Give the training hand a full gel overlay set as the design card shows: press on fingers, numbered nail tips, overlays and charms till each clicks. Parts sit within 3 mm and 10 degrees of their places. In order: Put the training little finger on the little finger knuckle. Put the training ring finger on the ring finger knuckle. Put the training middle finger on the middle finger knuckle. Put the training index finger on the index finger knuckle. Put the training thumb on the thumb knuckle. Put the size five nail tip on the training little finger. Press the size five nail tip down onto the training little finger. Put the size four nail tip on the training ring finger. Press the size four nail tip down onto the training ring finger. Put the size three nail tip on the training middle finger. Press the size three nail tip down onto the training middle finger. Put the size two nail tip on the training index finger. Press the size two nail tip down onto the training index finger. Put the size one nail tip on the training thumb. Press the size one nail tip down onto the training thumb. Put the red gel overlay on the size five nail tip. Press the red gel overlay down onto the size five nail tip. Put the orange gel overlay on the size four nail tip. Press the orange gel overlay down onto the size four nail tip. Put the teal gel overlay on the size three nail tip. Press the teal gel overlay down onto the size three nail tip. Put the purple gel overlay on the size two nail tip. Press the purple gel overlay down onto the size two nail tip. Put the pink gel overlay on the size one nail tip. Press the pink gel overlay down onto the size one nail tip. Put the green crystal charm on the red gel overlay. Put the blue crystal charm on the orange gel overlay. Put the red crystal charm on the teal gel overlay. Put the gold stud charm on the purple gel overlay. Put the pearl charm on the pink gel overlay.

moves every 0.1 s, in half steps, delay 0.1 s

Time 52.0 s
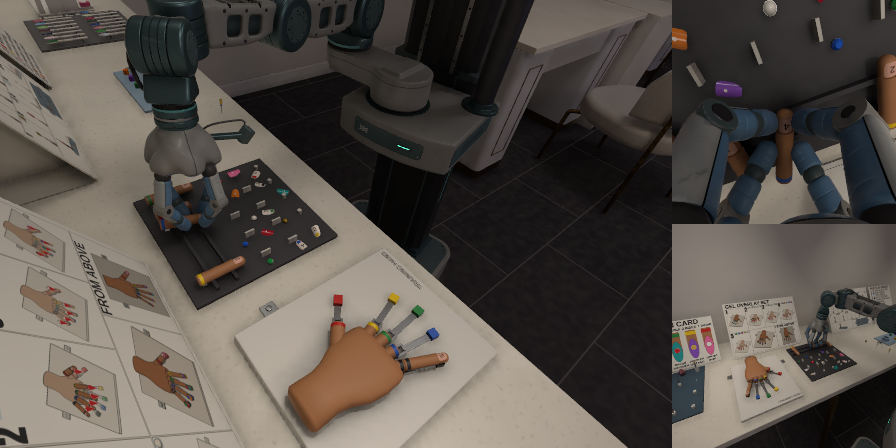C545 R450613364501599484458486410023t500480657i521500657m500522657r479500657e478556437

R593464454500496500500
R605474447500496500500
R612482445500496500500
R614484444500494500500
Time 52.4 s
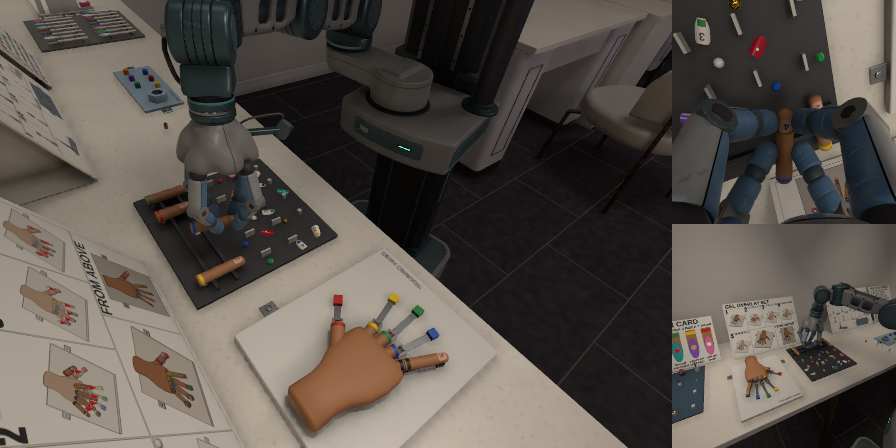C545 R469605355502599484461486409023t500480657i521500657m500522657r479500657e487550432

R612488445500494500500
R612494445500494500500
R614496444
R614496444500496500500
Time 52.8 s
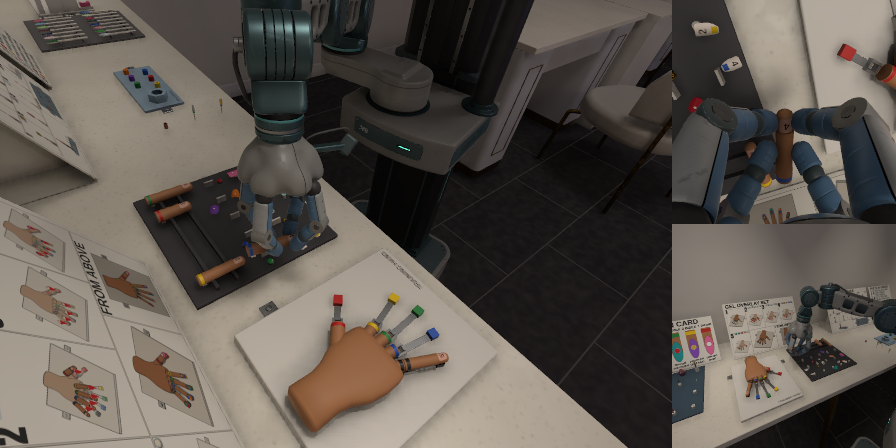C545 R492603343503599484464486408023t500480657i521500657m500522657r479500657e497549423

R614500444500494500500e546518442
R612504445
R612506445499496502500
R608508447499496502500e562512447
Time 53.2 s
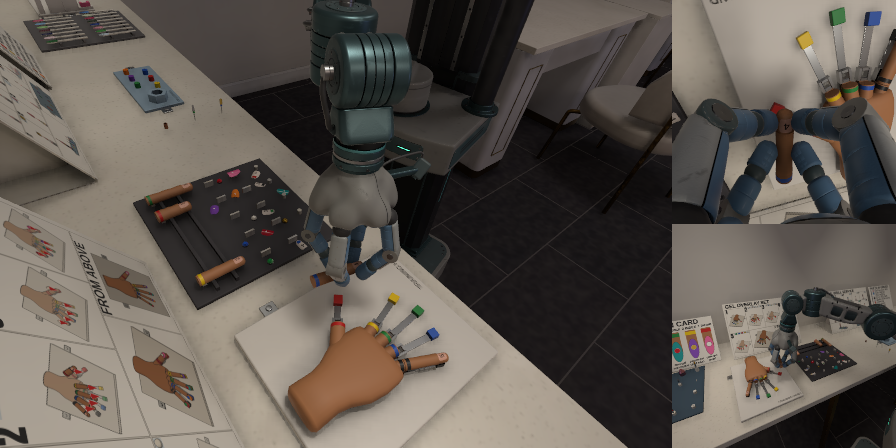C545 R516603331503599485467486406023t500480657i521500657m500522657r479500657e507552411

R600512451498496499500
R580514460497496501500
R563520467e540490469
R546524478500498500500
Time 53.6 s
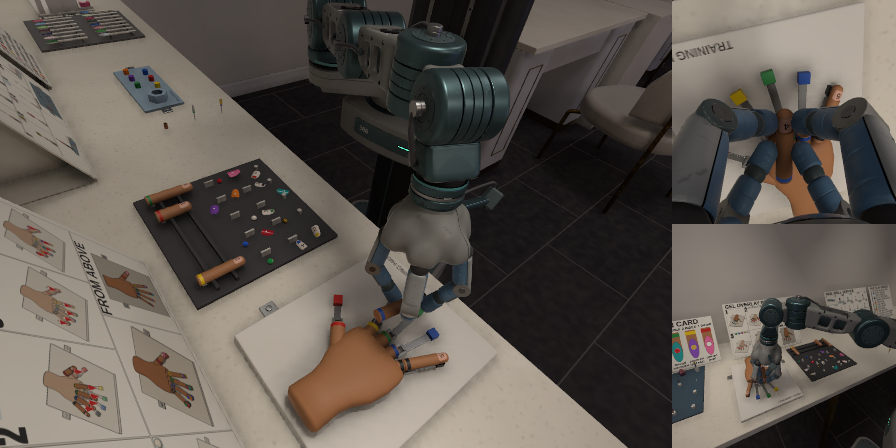C545 R537605321504599485470486406023t500480657i521500657m500522657r479500657e519554400

R526522486
R509520494
R503510499
Ri492501496r510501495
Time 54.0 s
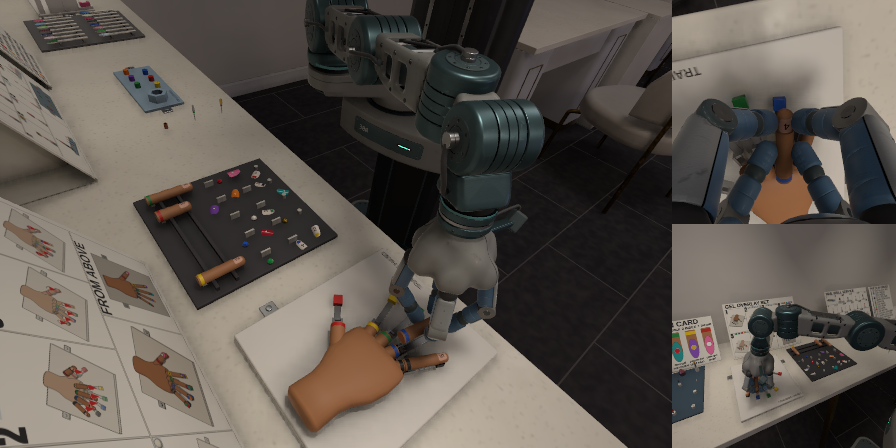C545 R543610317504599485471487405023t500480657i521500657m500522657r479500657e522553397

hold
Ri492501496r510501495
R500500500497498501500i492501496r510501495
R498510499494498498500t500504498i492501497r510501496
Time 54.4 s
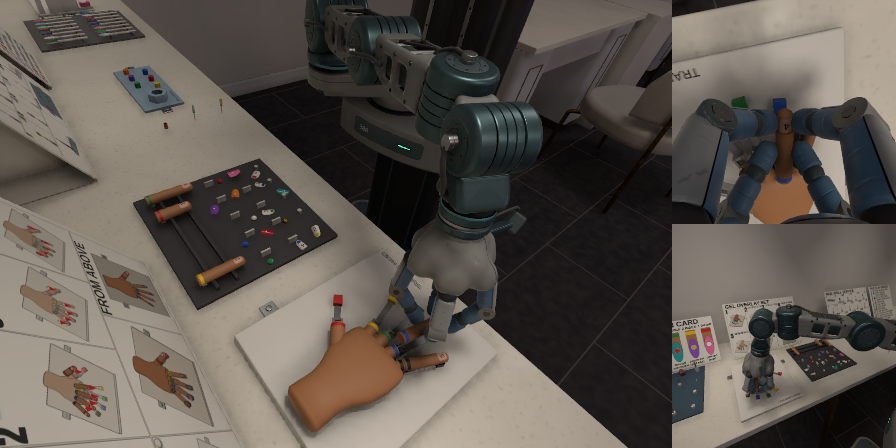C545 R543611318504599485471486405023t500480657i521500656m500522657r479500657e522553397

R497520501492498494500i492501497r510501496
R497524501493498496500i492501497r510501496
R500522500i492501497r510501496
R501520498i492501497r510501496
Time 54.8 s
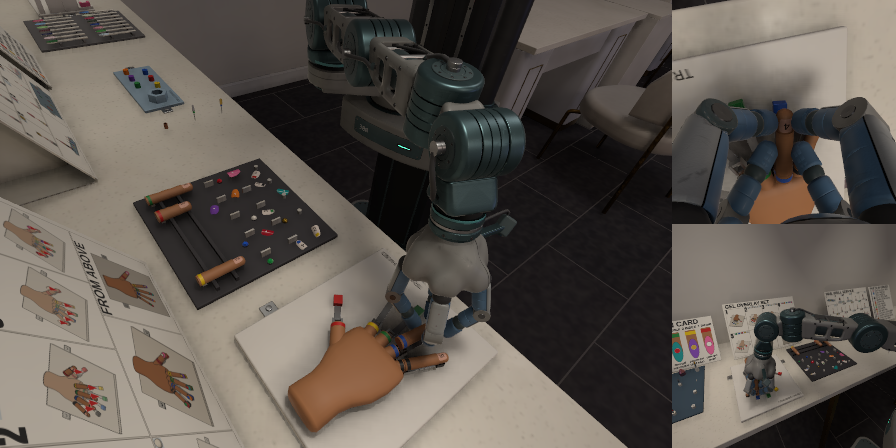C545 R543614317506598480472483406023t500480657i521500657m500522657r479500657e521555400

R498516499i492501496r510501495
Ri492501496r510501495
Ri492501496r510501495
Ri492501497r510501496
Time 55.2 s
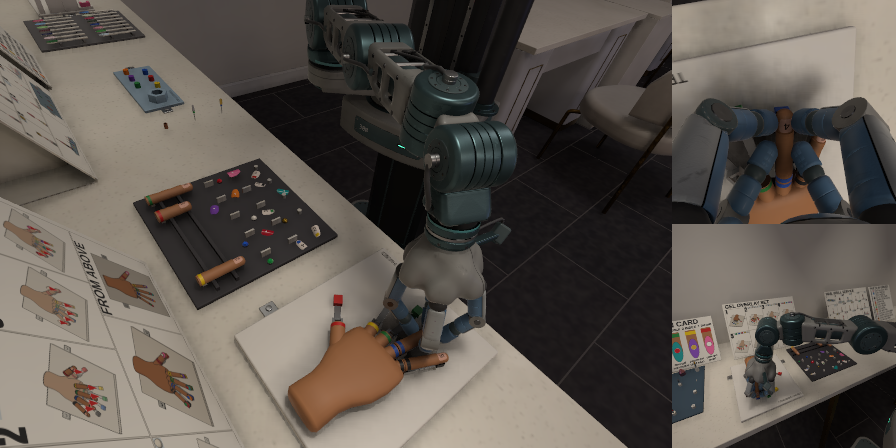C545 R543617317506598480472482406023t500480657i521500657m500522657r479500657e521557400

Ri492502497r510502496
Ri492502497r510502496
R500504500502500497500t500510496i483502492m500481491r518502491
R500510500504500493500t500518491i472501484m500470482r530501482
R498516499508500488500t500521488i467501479m500465477r534501477e473506479
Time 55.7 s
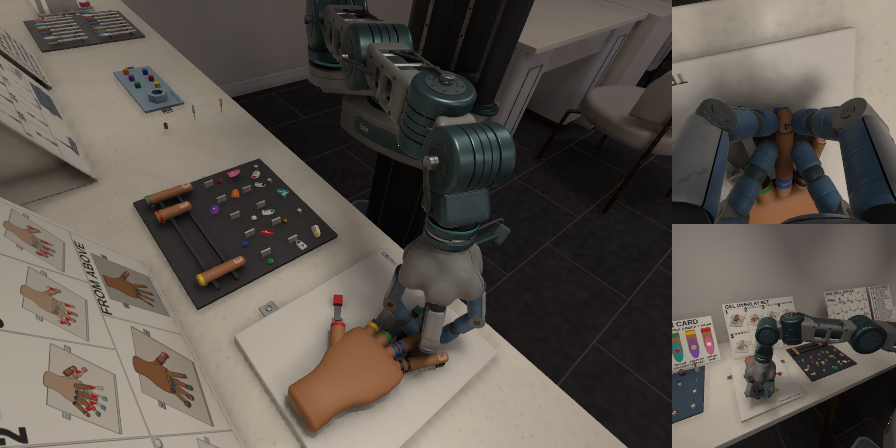C545 R543617317507598481472483405022t500481656i520500656m500522657r479500657e520557400

R498522499507500486500t500521488i468501479r534501478
R499524502508500488500i469501479r533501478
R501524503t500521488i468500479m500467479
hold
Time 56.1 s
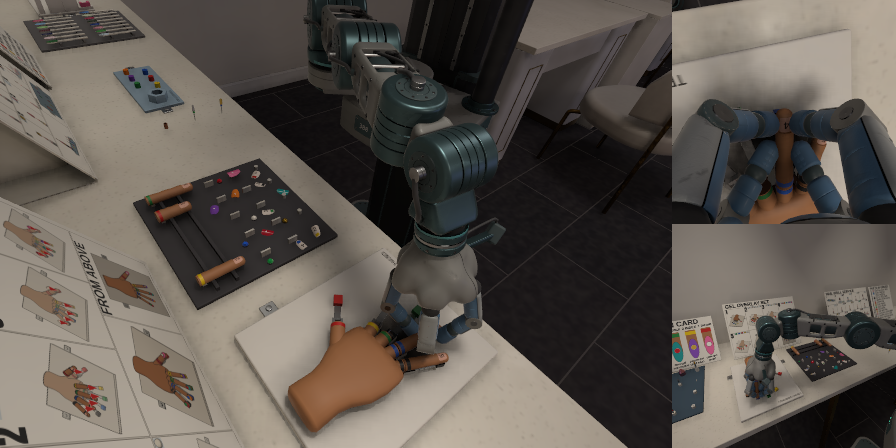C545 R543618317514598483471488405020t500482656i519500656m500521656r481500656e516556397

R501524503505500496500
hold
hold
R501510503t500516491i475500485m500474485r525500485
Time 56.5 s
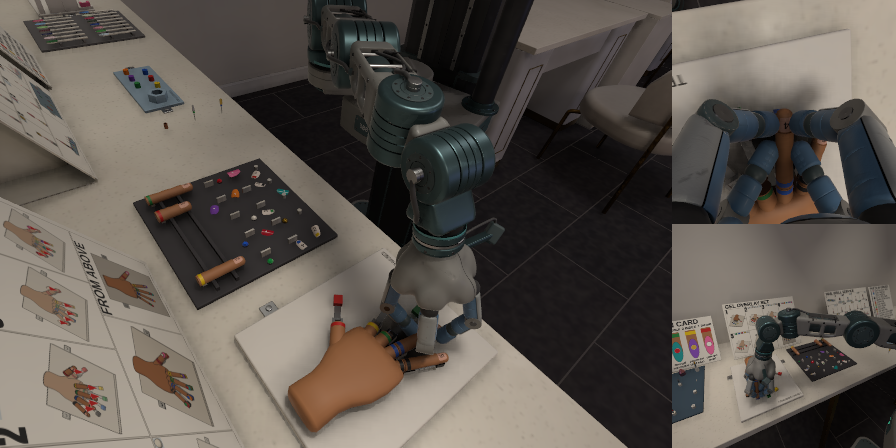C545 R543618317515597483471488405020t500482656i519500656m500521656r481500656e515555396

R501496503t500506497i491500496m500491496r509500496
R501478503t500499500i501500500m500501500r499500500
R497458505503500499500t500497500i503500500m500503500r497500500
R482436512507500504500t500494501i505500500m500504500r496500500
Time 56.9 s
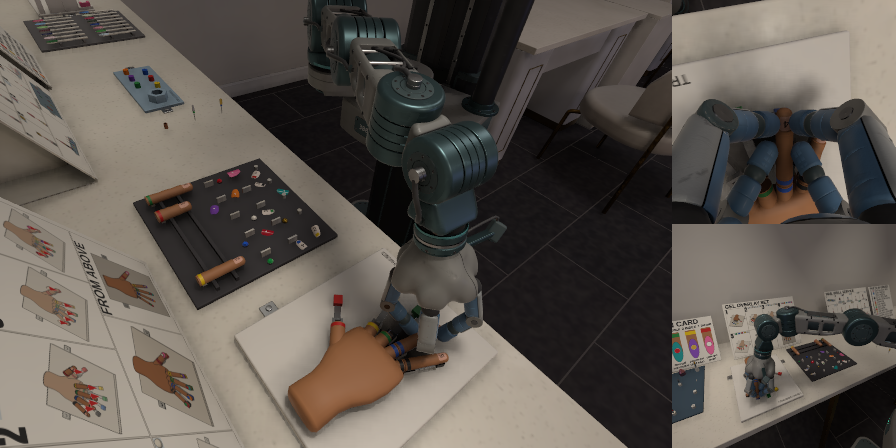C545 R543615317515598485471490405021t500482656i519500656m500522656r479500656e515554396

R467436521512500511500t500492501i508500501m500505501r494500501
R456450526516500516500t500493501i507500501m500505501r494500501
R453468531517500518500
R459484525516500516500
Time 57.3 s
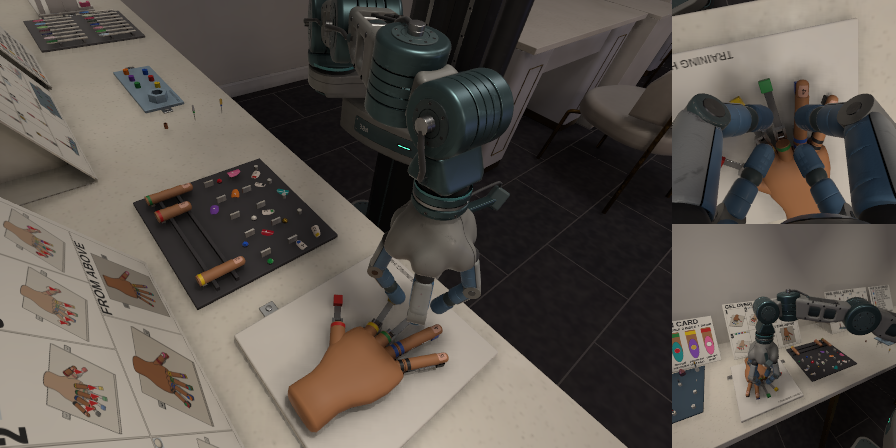C545 R536604322507599493471495404035t500473657i527500657m500527657r473500657e514545395

R469494518512500511500t500499500
R484498509507500507500i501500500r499500500
R494500506m500501500
hold
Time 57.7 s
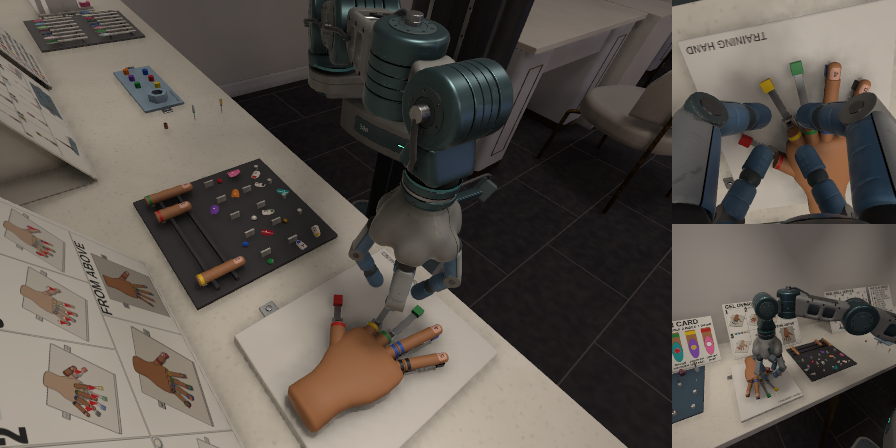C545 R530602326500600500472500404038t500472657i529500657m500528657r472500657e513545394

hold
hold
R496502499
R485502497500498500500
R465502496499496497500
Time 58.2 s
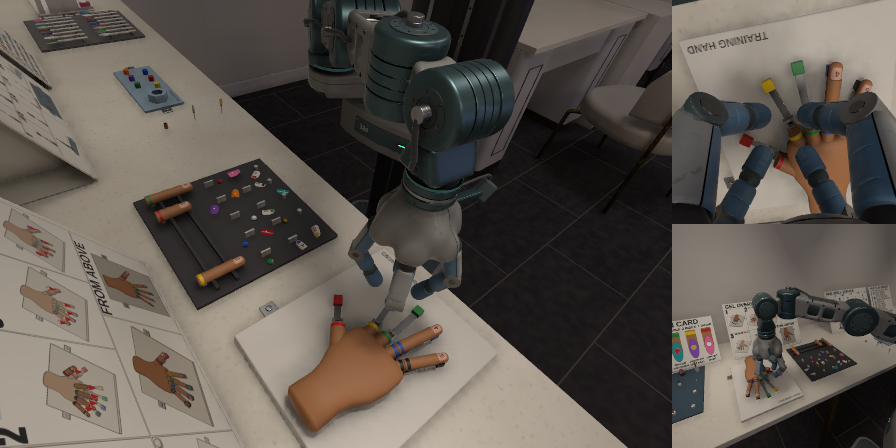C545 R530602326500600500472500404038t500471657i529500657m500529657r471500657e514546394

R440502496501492496500
R413504497502490494500
R391506502501488491500
R372508511498486489500e427462516
